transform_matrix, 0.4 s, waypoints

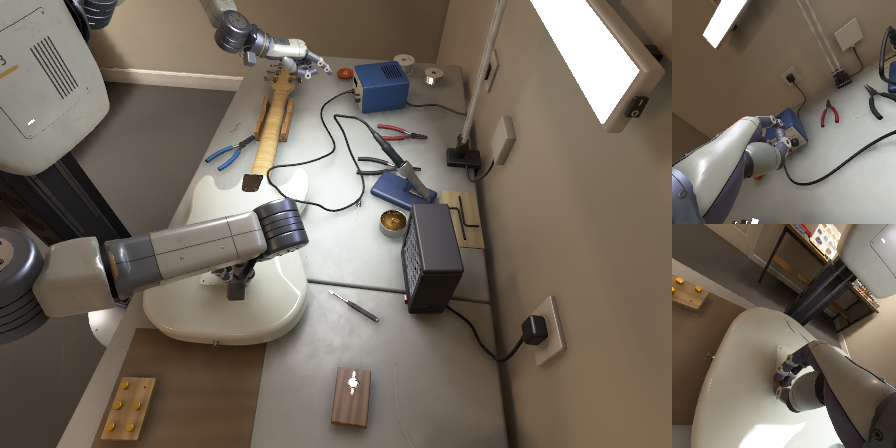R 508 -122 83, 1 0 -100, -100 8 -1, 2, tips 15 38 124, 24 55 125, 6 56 125, -10 43 56, -22 42 51. L 429 464 138, 32 20 -93, -79 -48 -37, 0, tips 33 -78 94, 29 -110 121, 5 -40 64, -10 -37 59, -22 -37 54. Base. Camera 791 -405 716, -19 58 -79, 95 31 0
right matrix: -0.079 -0.997 0.007 0.508 -0.997 0.079 0.001 -0.122 -0.001 -0.007 -1.000 0.083; gripper: 0.002; thumb: 0.015 0.038 0.124; index: 0.024 0.055 0.125; middle: 0.006 0.056 0.125; ring: -0.010 0.043 0.056; little: -0.022 0.042 0.051
left matrix: 0.522 -0.791 0.319 0.429 -0.853 -0.484 0.196 0.464 0.000 -0.374 -0.927 0.138; gripper: 0.000; thumb: 0.033 -0.078 0.094; index: 0.029 -0.110 0.121; middle: 0.005 -0.040 0.064; ring: -0.010 -0.037 0.059; little: -0.022 -0.037 0.054
base: 0.000 0.000 0.000

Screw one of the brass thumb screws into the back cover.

right matrix: -0.841 -0.541 0.006 0.506 -0.541 0.841 -0.002 -0.123 -0.004 -0.005 -1.000 0.082; gripper: 0.000; thumb: 0.015 0.049 0.120; index: 0.023 0.051 0.124; middle: 0.005 0.051 0.123; ring: -0.010 0.044 0.055; little: -0.021 0.040 0.052
left matrix: 0.513 -0.794 0.326 0.430 -0.858 -0.477 0.189 0.464 0.005 -0.376 -0.926 0.138; thumb: 0.033 -0.078 0.095; index: 0.029 -0.111 0.121
